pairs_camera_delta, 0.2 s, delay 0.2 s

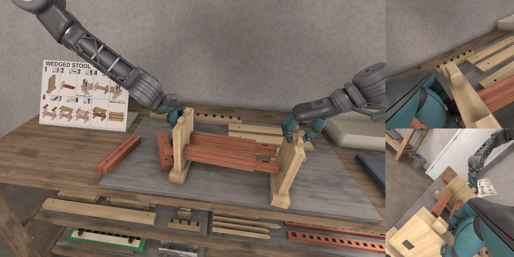R 298 29 624, -10 74 67, -97 -21 9, 19, tips 15 29 124, 23 63 125, 5 62 124, -10 43 56. L -46 6 780, 24 86 44, -27 50 -83, 8, tips 19 -29 124, 16 -60 125, 7 -45 63, -10 -43 56. Base. Camera 544, 4 -85 -52

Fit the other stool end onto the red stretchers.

R: position x=-3 y=-8 z=+0 rotation rx=+0.3 ry=+0.3 rz=-0.9 grip=-15 thumb thumb_x=-1 thumb_y=+19 thumb_z=-6 index index_x=+0 index_y=-7 index_z=-2 middle middle_x=+0 middle_y=-12 middle_z=-6 ring ring_x=+0 ring_y=+0 ring_z=+0 | L: position x=-5 y=+6 z=+3 rotation rx=+0.0 ry=-0.5 rz=+0.5 grip=-8 thumb thumb_x=+0 thumb_y=-32 thumb_z=-12 index index_x=+6 index_y=+28 index_z=-14 middle middle_x=+0 middle_y=+0 middle_z=+0 ring ring_x=+0 ring_y=+0 ring_z=+0 | base forward=+0 left=+0 turn_left=+0.0
